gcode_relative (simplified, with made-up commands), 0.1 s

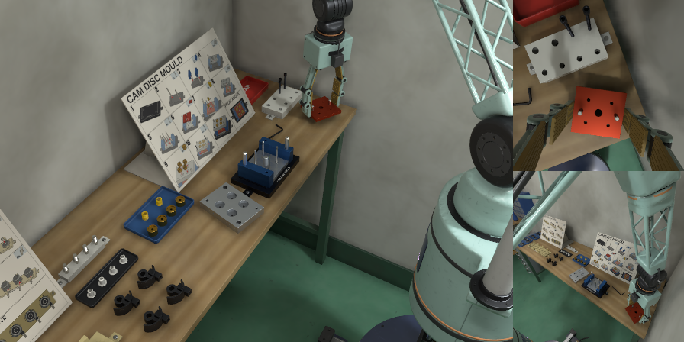R 605 -395 45, 0 0 -100, -49 -87 0, 95. Camera 54 994 1122, 36 -64 -68, -87 -50 1

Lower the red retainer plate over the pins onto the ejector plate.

G91 G1 X1.6 Y17.6 Z17.6 A0.0 B-0.2 C-3.9 S85.8
